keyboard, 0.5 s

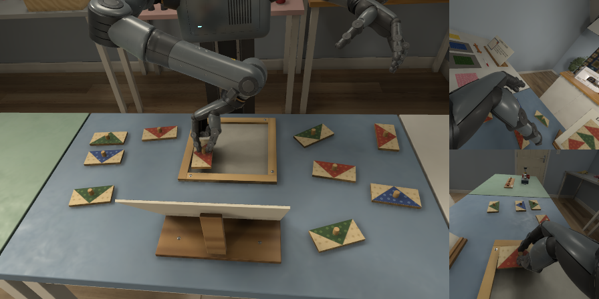R -94 576 611, -15 86 -49, -90 9 42, 0, tips 17 35 124, 24 58 126, 6 44 68, -13 41 61. L 285 350 645, -49 46 -74, -86 -9 51, 96, tips 17 13 122, 29 -106 124, 6 -107 125, -18 -107 121. Camera 620, -5 69 72, 100 7 0

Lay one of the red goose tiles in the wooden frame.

R> a2 f7 s1 k1 e3
